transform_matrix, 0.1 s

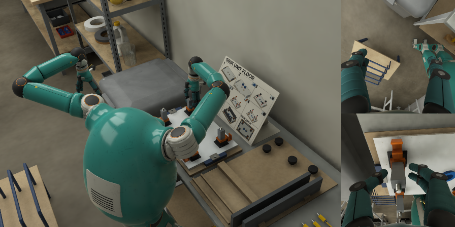R 509 20 956, -19 9 -98, -47 -88 1, 45, tips 0 -32 145, 12 31 147, -12 31 147. L 221 454 1075, 0 0 -100, 0 -100 0, 126, tips 0 75 145, 12 -74 147, -12 -74 147. Base. Camera -770 -807 2158, 61 46 -64, 54 -84 -9
right matrix: 0.860 -0.472 -0.194 0.509 -0.464 -0.881 0.090 0.020 -0.214 0.012 -0.977 0.956; gripper: 0.045; thumb: 0.000 -0.032 0.145; index: 0.012 0.031 0.147; middle: -0.012 0.031 0.147
left matrix: 1.000 0.000 -0.001 0.221 0.000 -1.000 -0.001 0.454 -0.001 0.001 -1.000 1.075; gripper: 0.126; thumb: 0.000 0.075 0.145; index: 0.012 -0.074 0.147; middle: -0.012 -0.074 0.147
base: 0.000 0.000 0.000

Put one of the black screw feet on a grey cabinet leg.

right matrix: 0.860 -0.471 -0.195 0.508 -0.463 -0.882 0.090 0.017 -0.214 0.013 -0.977 1.010
